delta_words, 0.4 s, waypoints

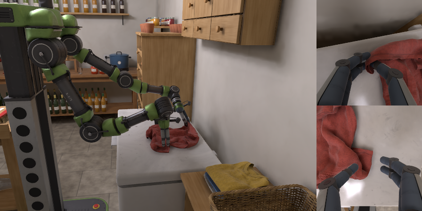R 40 555 1067, 8 99 10, 9 9 -99, 48, tips 0 -33 145, 12 32 147, -12 32 147. L 197 598 1390, 46 85 -28, -20 -20 -96, 0, tips 0 5 146, 12 -6 147, -12 -4 147. Base. Camera 1484, 0 32 95, 100 -1 0

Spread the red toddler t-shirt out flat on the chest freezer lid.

R left 1 down 35 near 6 tipnear 1 cw 2 tipleft 5 open 1t500500500i500500500m500500500 L right 0 open 1t500470480i500522487m500524487 B500500500
